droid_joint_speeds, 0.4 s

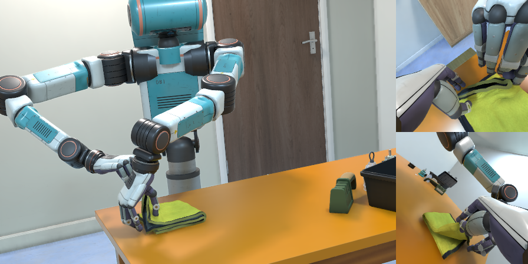R joints 89 61 -115 110 -145 -13 -145, 506 -100 80, 27 51 -82, 38 72 58, 0, tips 13 57 118, 23 60 122, 5 43 120, -12 48 120, -28 50 106. L joints 83 -6 -84 34 92 -75 -33, 603 -89 34, -26 31 -92, -24 90 37, 36, tips 15 -22 122, 21 -73 123, 4 -73 123, -13 -73 119, -27 -75 108. Torso joints 316. Camera 1951 49 507, -98 1 -20, 3 99 -10

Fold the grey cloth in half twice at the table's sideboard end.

[0.00, 0.00, 0.00, 0.00, 0.00, 0.00, 0.00, 1.00, 0.000, 0.000, 0.000, 0.000, 0.000, 0.000, 0.000, 0.000, 0.000, 0.000, 0.000, 0.000, 0.000, 0.000, 0.000, -0.02, 0.11, 0.01, 0.17, 0.01, -0.05, 0.04, 0.62, 0.000, 0.000, 0.000, 0.000, 0.000, 0.000, 0.000, 0.000, 0.000, 0.000, 0.000, 0.000, 0.000, 0.000, 0.000, 0.000]
